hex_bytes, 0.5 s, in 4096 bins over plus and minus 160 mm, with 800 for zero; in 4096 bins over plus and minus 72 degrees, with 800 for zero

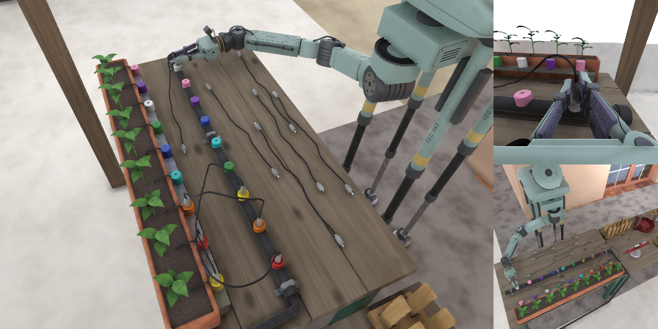R -248 765 1127, -87 4 -49, -49 -2 87, 11. Base. Camera 841, 0 78 63, 100 0 0

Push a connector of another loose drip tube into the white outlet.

8008008007FA7FC7FAC87800800800
